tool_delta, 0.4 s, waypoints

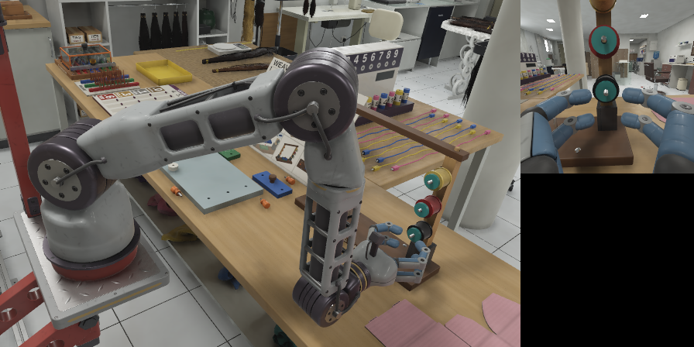R 356 543 682, 81 -9 58, 58 0 -81, 36, tips 18 -26 130, 18 26 131, -18 26 130, -18 -25 130. Base. Camera 648, 4 51 86, 100 -8 0

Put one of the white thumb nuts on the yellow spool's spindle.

R501501478500500500501t500500500i500501500m500499500r500500500 B500500500
